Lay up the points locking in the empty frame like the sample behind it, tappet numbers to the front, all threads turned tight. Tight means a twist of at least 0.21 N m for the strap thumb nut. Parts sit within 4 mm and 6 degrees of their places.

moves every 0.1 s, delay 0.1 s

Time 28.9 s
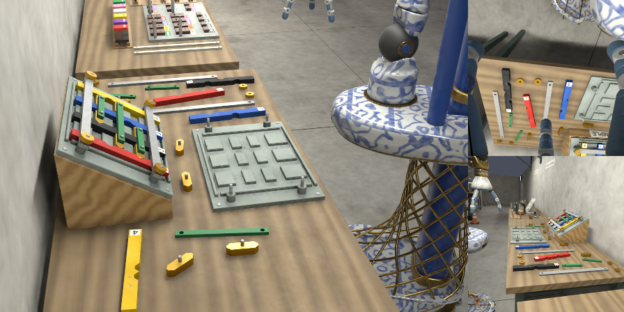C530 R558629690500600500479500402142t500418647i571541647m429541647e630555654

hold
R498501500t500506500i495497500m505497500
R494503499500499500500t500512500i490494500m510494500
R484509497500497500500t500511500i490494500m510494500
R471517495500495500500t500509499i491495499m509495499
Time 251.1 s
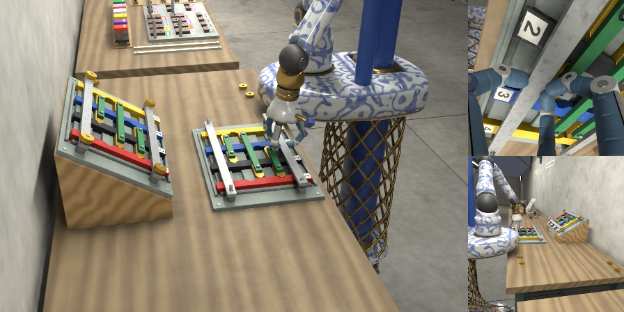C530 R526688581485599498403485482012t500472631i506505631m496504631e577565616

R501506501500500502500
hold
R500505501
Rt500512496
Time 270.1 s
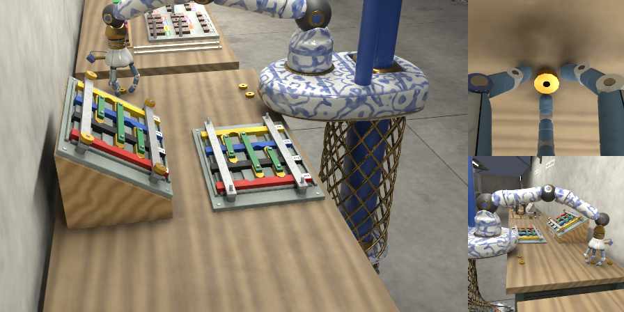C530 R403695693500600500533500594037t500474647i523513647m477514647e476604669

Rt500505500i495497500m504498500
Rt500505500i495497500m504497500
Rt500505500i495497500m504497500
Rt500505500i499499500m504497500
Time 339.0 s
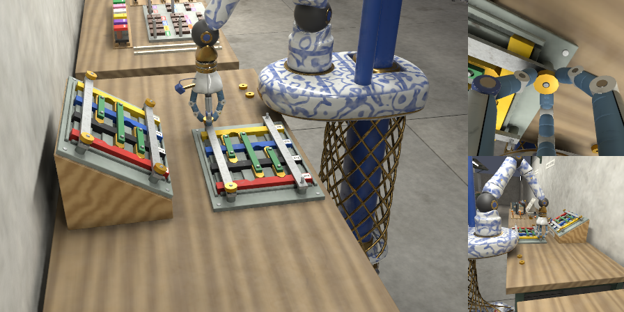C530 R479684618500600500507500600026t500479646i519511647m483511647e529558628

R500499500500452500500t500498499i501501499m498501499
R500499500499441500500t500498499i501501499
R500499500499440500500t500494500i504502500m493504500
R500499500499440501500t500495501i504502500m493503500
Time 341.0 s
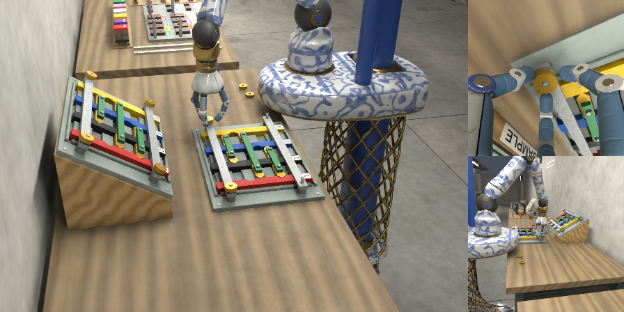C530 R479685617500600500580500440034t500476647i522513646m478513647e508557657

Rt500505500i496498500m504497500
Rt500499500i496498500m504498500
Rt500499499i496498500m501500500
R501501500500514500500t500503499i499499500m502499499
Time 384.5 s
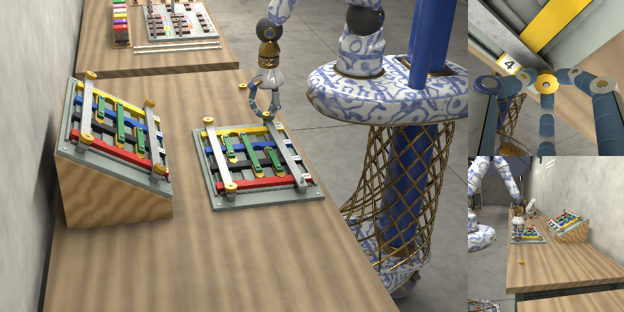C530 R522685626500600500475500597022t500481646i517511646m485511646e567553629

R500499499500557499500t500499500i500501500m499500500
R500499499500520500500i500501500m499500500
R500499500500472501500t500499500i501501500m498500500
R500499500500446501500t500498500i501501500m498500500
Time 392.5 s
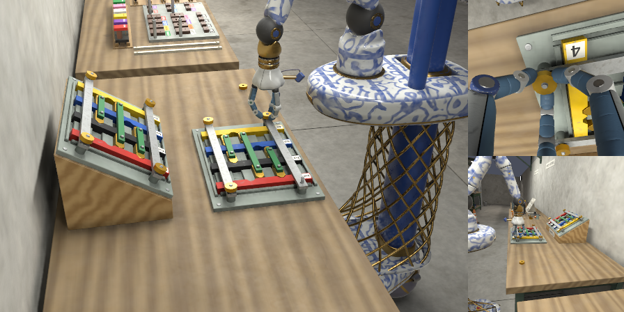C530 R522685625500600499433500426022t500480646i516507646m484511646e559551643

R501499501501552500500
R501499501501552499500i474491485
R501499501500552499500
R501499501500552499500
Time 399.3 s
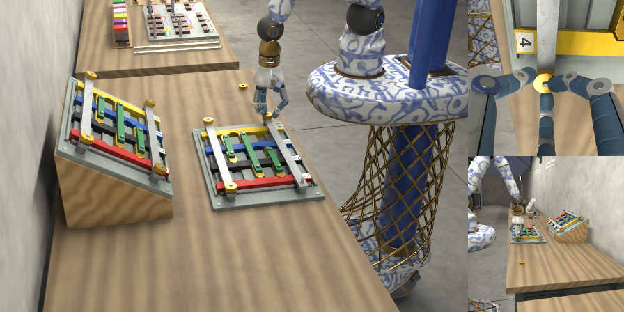C530 R522684625498600498409499541020t500478647i507506638m480512647e564551635

R504510502501531498500t500504498i509503507m505497498
R504510502501531498500t500512495i501499503m514492493
R504510502501532498500t500518491i493495498m522487487
R504509501501532498500t500519490i489494497m523485485
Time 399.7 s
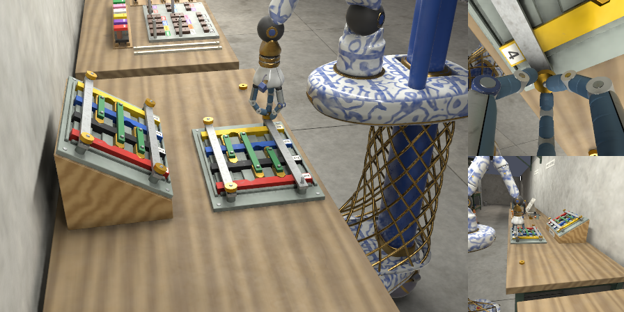C530 R522684626498600499437500578017t500481646i509504637m484512646e566552632

R503509501501532498500t500519490e500508484
R503509501501528498500m518483487e499508485
R502509500500519499500e498506489
R499500499500493500500e499500502
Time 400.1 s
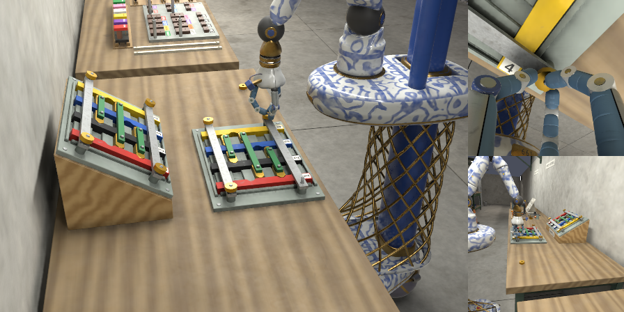C530 R523684626499600499474500596017t500481646i512501637m491515644e568553628

hold
R498503500i485496495
Rt500513494i486497493m513483489
hold
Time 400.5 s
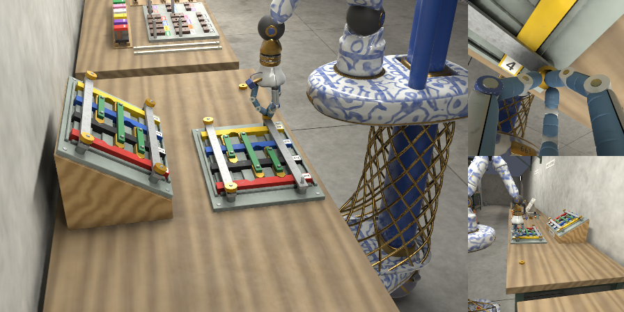C530 R523683626499600499465500594011t500486643i511501640m491514644e568552630

R499505500500503500500
R499505500500511500500
R499505500501518500500
R498505499501521500500
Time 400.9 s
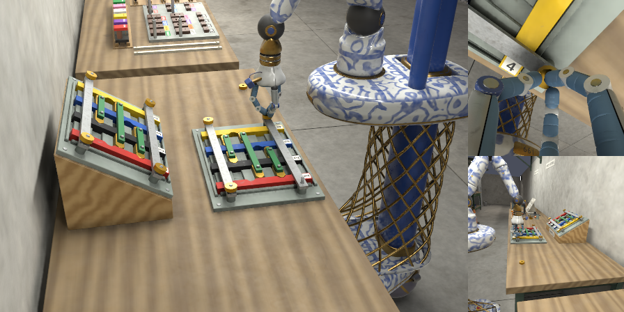C530 R523683626499600499475501597011t500486644i512501641m493514643e569553629

R498505499501518500500
R498506500501510500500
hold
hold
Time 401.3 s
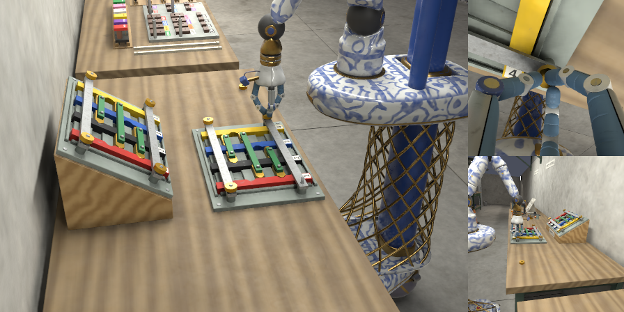C530 R523683626499600499494501600011t500486644i512500641m494514643e570553627

R497506500500511500500
R497506500500519500500
R498506500501514500500
R498506501501506500500
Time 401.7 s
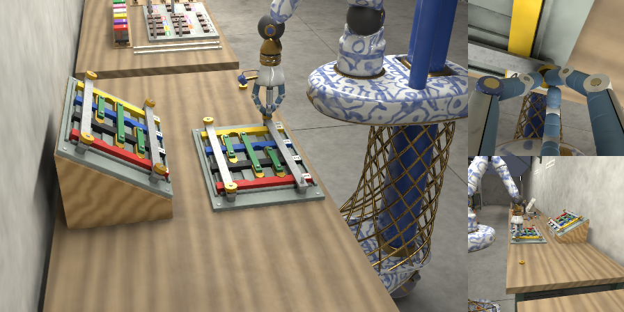C530 R523683626499600498510502599011t500487643i512500641m495515642e570553626

hold
hold
R499500500500500500500
hold
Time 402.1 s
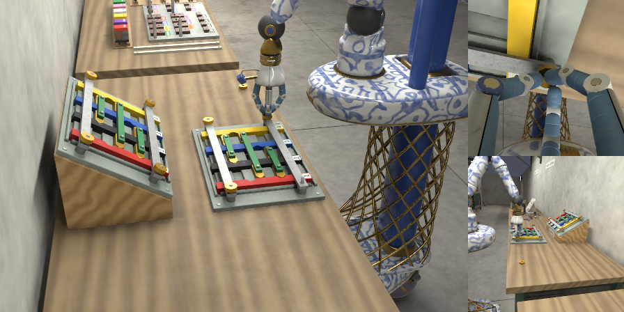C530 R523683626499600498512502599011t500487643i512500641m495515642e570553627

Rt500512493i484497491
hold
R500500500500500500500
hold
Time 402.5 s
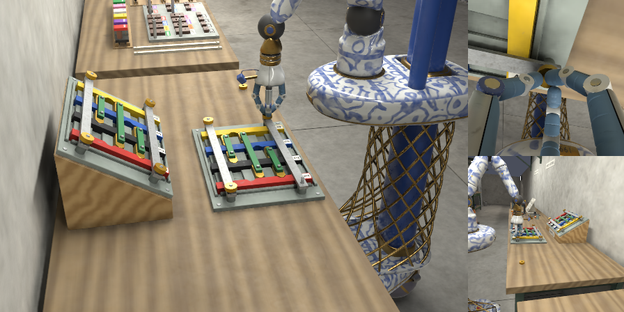C530 R523683626499600498511502599011t500487644i512501641m495515643e570553627

hold
hold
R499503500502495500500i486496492m512486490
R498506501502487501500t500505497i493499497m506490495
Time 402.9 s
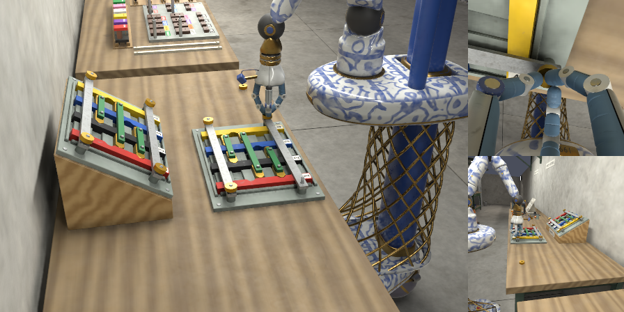C530 R523683626499600499508501600011t500487643i511501641m494515643e570553627

R498506501501472501500t500493501i505507502m494498500
R499506501500459501500t500486503i513511505m486503503
R500506500500453500500t500485504i515513506m486504504
R500506500501451500500t500483505i517513507m485504505
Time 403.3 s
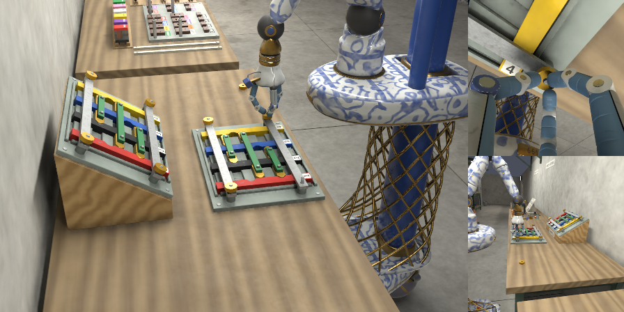C530 R523683626499600499457500590024t500477645i512506640m482515645e567552631

R499505499501451501500t500492502i519513508m492499502
R499505500500451501500t500499500i522514509m498498500
R499505499500451500500t500502500i526514510
R499505499500451500500t500504499i516507509m503498499
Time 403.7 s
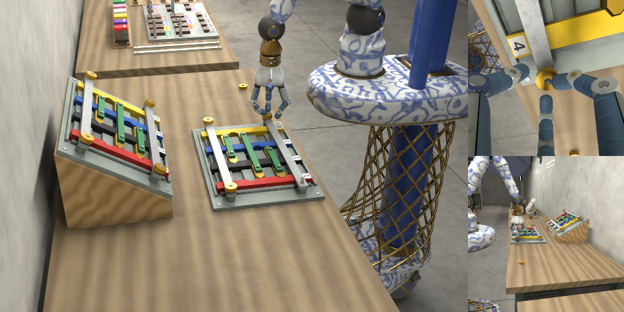C530 R523683626499600499408499539034t500470647i512511640m475515647e565551636

R499506498500451500500t500505500i510501507m505497500
R500507498501454500500t500505500i509499507
R501506499501471500500t500504500i508498506m504497500
R502506500501489499500t500505500m505497500
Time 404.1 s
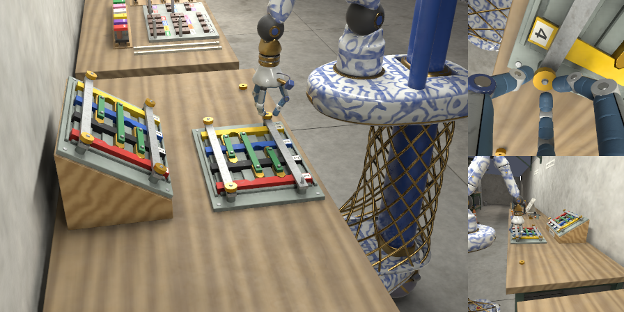C530 R522684626498600499402498482026t500476647i508512640m479512647e563551640

Rt500505500i509498507m505497500
Rt500499500m505497500
R502507500500502499500m501500500
R504510501500513498500t500499499i509497506
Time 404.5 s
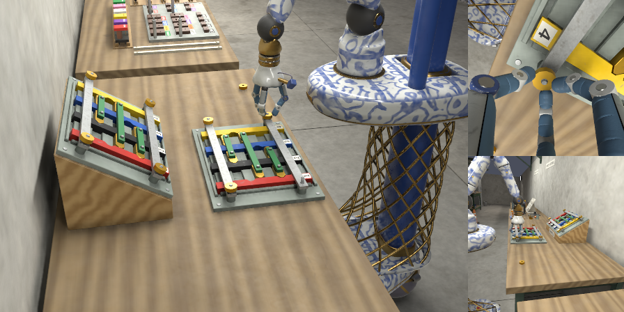C530 R522683625498600499402498479022t500476647i507512640m483510647e562551640

R506512501501525498500
R506512502501530498500
R505511502501531498500m501498499
R504511502501532498500
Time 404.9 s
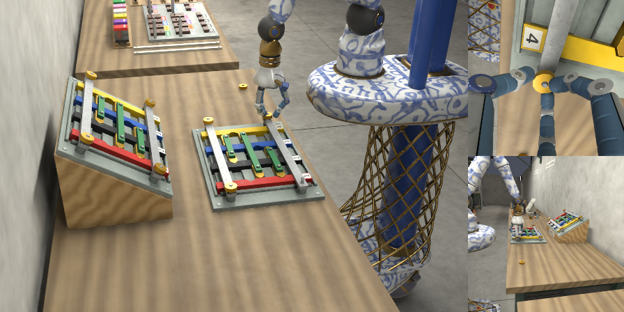C530 R522684625498600498402498520022t500476646i508508638m482513648e563551638

R504511502501532497500
R505510502501532497500i509503509
R505510502501532498500t500506498i506502506m510492495
R504510501501532498500t500514494i498498502m519488489
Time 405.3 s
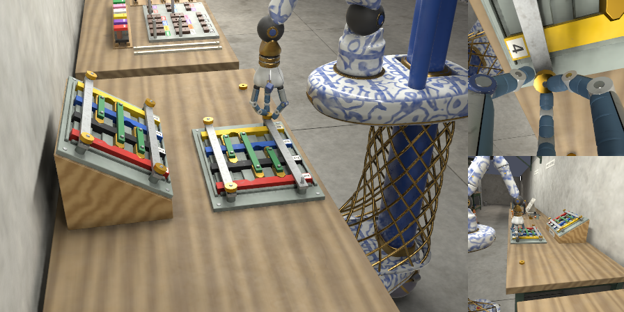C530 R522684626498600499422499563019t500477646i508505637m483511647e565552634

R504510501501532498500t500519491i490494497m526484483
R504509501501532498500
R504509500500532498500i489496499
R503509499500532498500m519482485e501508485
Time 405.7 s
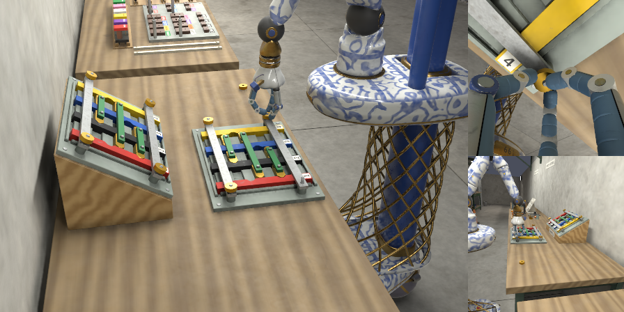C530 R522684626498600499454500589016t500480645i511502636m490514645e566552631

R503509499500531498500
R502509499500524499500
R500500500500489500500
hold
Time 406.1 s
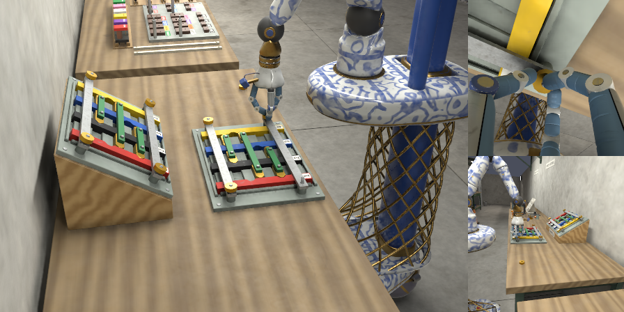C530 R522684626498600499477501597015t500479645i509500637m493516644e568553629

hold
Rt500518491i491499497
hold
R503502499500505499500
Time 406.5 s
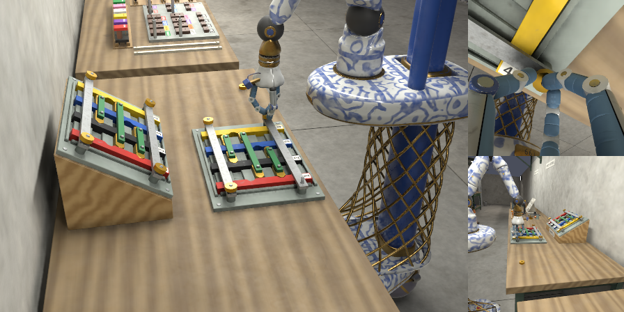C530 R522684626498600499472501596015t500479646i508500638m492516644e568553629

R503502499500515499500
R503502499500523499500i491498496m515480487
R502503499500526499500
R502503499500526499500i489498495m511479490
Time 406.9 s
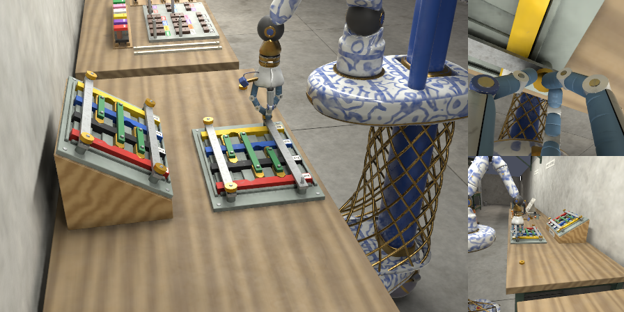C530 R522684626498600499496501600014t500480645i508499638m496517643e569553628

R502503499500526499500i489500497m511479489
R502503499500520499500
R501503499500510499500t500516492i489500496m506479491
hold
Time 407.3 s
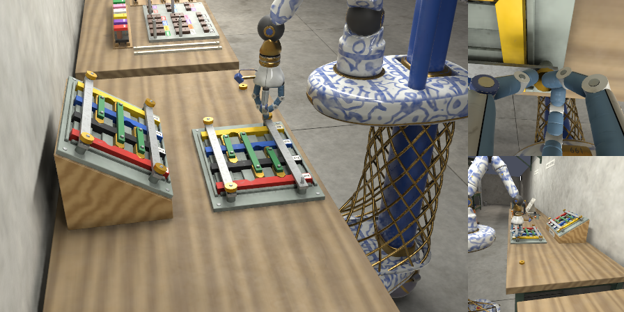C530 R522683626498600499528501596011t500485642i508498639m501517642e571554625

R502504500t500510496i491501496m505480491
Rt500510496i490500496m506479491
R502504500500506499500
R502504500501514499500
R502505499501520499500t500511495i489500495m505479490
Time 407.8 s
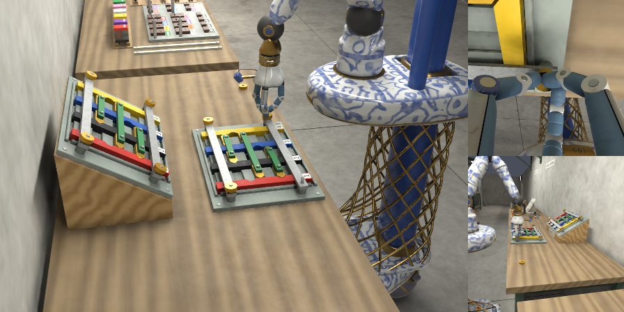C530 R522683626498600498534502594011t500485643i509498639m502517641e571554625

R501505499501522499500
R501505500501518499500
R501505500501509499500
Rm501489497
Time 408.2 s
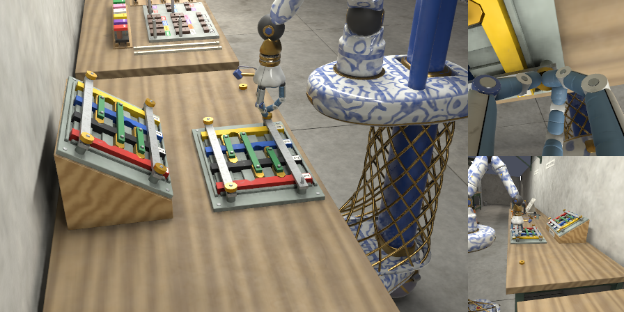C530 R522683626498600498557503582005t500486642i510498640m504507637e572555623

R501505501501501499500
Rm502492497
Rt500508496
hold
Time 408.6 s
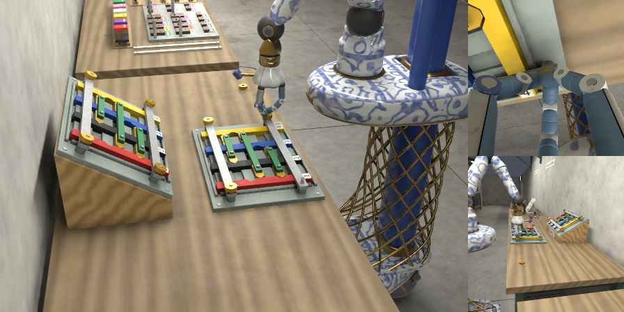C530 R522683625498600498558502582003t500486642i508495638m503504637e572555622

Rt500509496
R500500500500500500500
Ri490504496
hold
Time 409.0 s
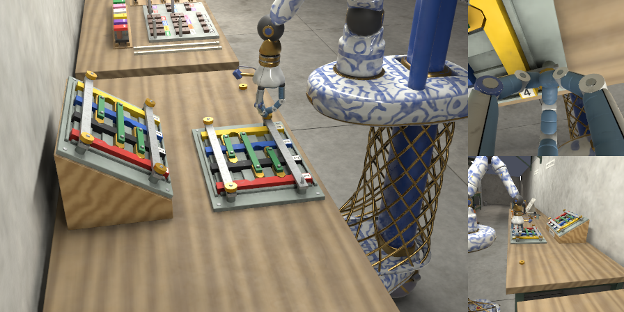C530 R522683625498600498558503582002t500487642i508495638m502504637e572555622

hold
R500500500500500500500t500507496i491503496m502493497
Rm502494497
Ri492503496m501494497
Ri492502496
R501500501500499500500t500506496i495498496m502495497
R502502503501494499500t500501498i500501499m496498500
R503504504501487499500t500493501i511507505m484505506
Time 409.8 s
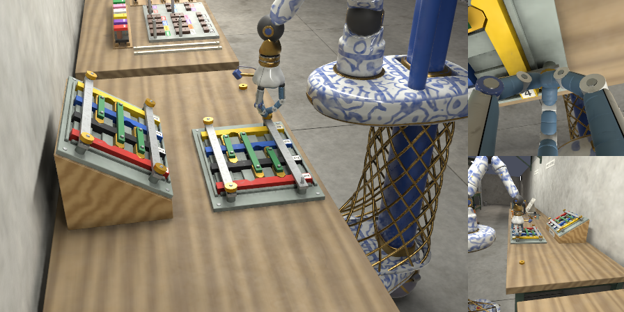C530 R522683625498600498557503582001t500488642i508495638m501504637e572555622

R503504504501473500500t500485505i520512509m474511510
R503504502501459501500t500485505i520513508m473512510
R502505501501453501500t500487504i520515508m473514510
R501505500501452500500t500464503i508513506m489506506
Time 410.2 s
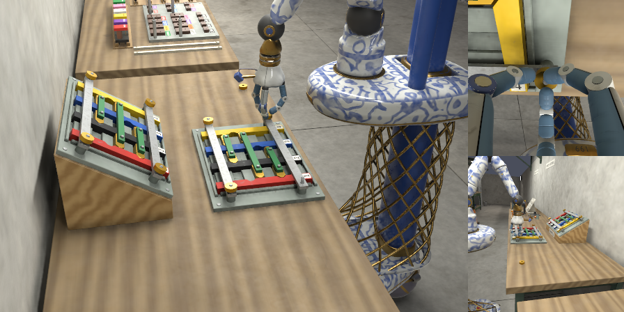C530 R523683626498600499514501599022t500472646i515500640m487507640e570553627

R501506501501451500500t500471502i498505502m500500502
R501506501500451500500t500488500i491500498m517491492
R501505500500451500500t500506498i491498498m517490491
R502505500500451500500i489495499m515492494
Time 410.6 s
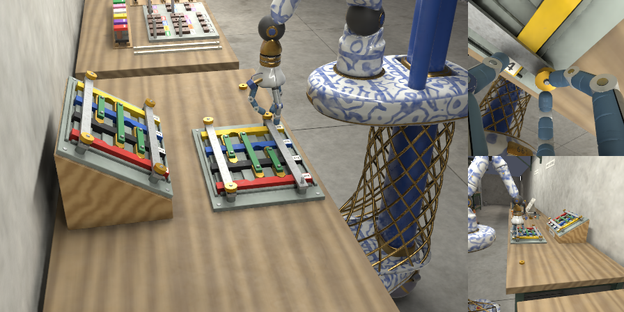C530 R522684626498600499453500588041t500445649i512505639m484508643e568552631

R501504499500451500500t500498499i494498503m509497499
R502505498500454500500t500495500i496498503m509500500
R502506498500470500500t500497500i496498502m511501499
R502507499500488500500t500501500i496496500m513502497
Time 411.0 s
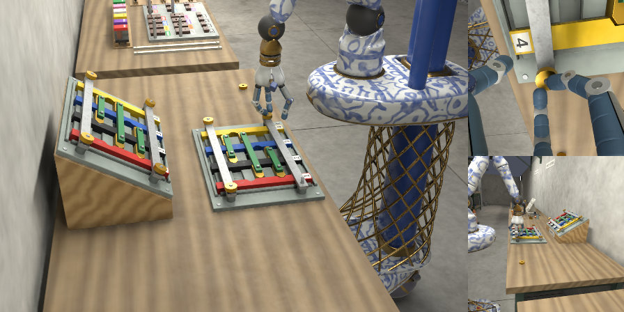C530 R523683626498600499405499532036t500448647i507506640m483500643e565551637

Rt500500499i498497501m511503498
R501507499500499499500t500497500i500498502m509505499
Rt500495500i502499503m507506500
Rt500496500
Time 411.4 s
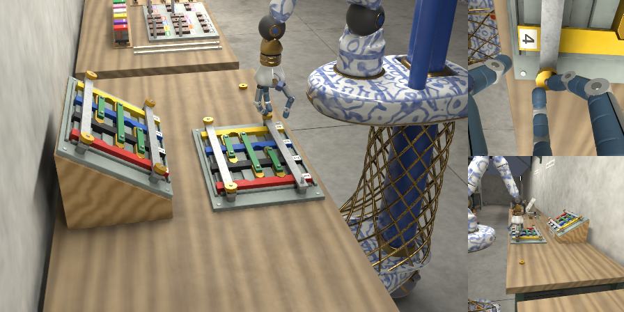C530 R523683626498600499404499527037t500446647i507506641m483499644e565551637

hold
R501509499500505499500
R501512498500517499500
R501514498500527499500
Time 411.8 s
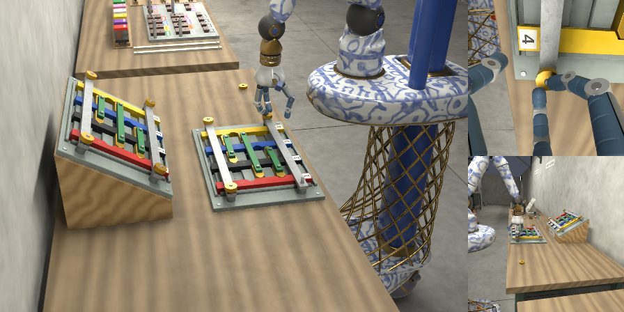C530 R523683626498600499405499530039t500443647i507506641m483500644e565551637

R502514498500531499500
R503514498500531498500
R503514498500531498500
R502514498499532499500
